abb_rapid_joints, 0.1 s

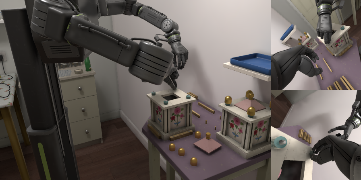R joints 68 22 -103 109 19 -41 22, 439 98 170, 49 8 -87, 5 99 12, 10, tips 14 30 104, 20 53 105, 6 51 105, -8 36 47, -18 35 43. L joints 95 67 -117 108 108 -36 -38, 468 231 221, 0 0 -100, -42 91 0, 25, tips 12 -20 104, 20 -58 105, 5 -58 105, -8 -33 55, -18 -33 50. Torso joints 849. Base. Camera 352 -877 555, -8 92 -37, 100 6 -6
T_ROB_R: MoveAbsJ [68.4,21.6,-103.1,108.9,19.4,-40.6,21.9], vmax, fine, tool0;
T_ROB_R: g_MoveTo 9.9;
T_ROB_R: Set_thumb [14.0,29.8,103.6];
T_ROB_R: Set_index [19.7,53.4,105.3];
T_ROB_R: Set_middle [5.6,51.1,104.5];
T_ROB_R: Set_ring [-8.4,36.3,46.9];
T_ROB_R: Set_little [-18.2,34.9,42.9];
T_ROB_L: MoveAbsJ [94.8,66.9,-116.5,108.3,108.1,-35.9,-38.1], vmax, fine, tool0;
T_ROB_L: g_MoveTo 24.9;
T_ROB_L: Set_thumb [12.3,-20.3,104.2];
T_ROB_L: Set_index [19.8,-57.9,105.1];
T_ROB_L: Set_middle [4.9,-57.8,105.0];
T_ROB_L: Set_ring [-8.0,-33.4,55.0];
T_ROB_L: Set_little [-18.0,-32.9,49.9];
Set_torso [848.6];
Set_base [0.0,0.0,0.0];

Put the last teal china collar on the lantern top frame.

T_ROB_R: MoveAbsJ [67.8,21.4,-103.4,108.2,18.7,-40.1,22.0], vmax, fine, tool0;
T_ROB_R: g_MoveTo 0.0;
T_ROB_R: Set_thumb [14.4,35.1,101.9];
T_ROB_R: Set_index [18.7,47.4,104.3];
T_ROB_R: Set_middle [5.6,50.2,104.2];
T_ROB_R: Set_ring [-8.6,36.1,46.6];
T_ROB_R: Set_little [-17.8,34.5,43.3];
T_ROB_L: MoveAbsJ [94.8,66.9,-116.5,108.3,108.2,-35.9,-38.2], vmax, fine, tool0;
T_ROB_L: g_MoveTo 25.3;
T_ROB_L: Set_thumb [13.0,-19.6,104.2];
T_ROB_L: Set_index [19.8,-57.8,105.1];
T_ROB_L: Set_little [-17.8,-33.0,49.9];
Set_base [0.1,0.1,0.0];
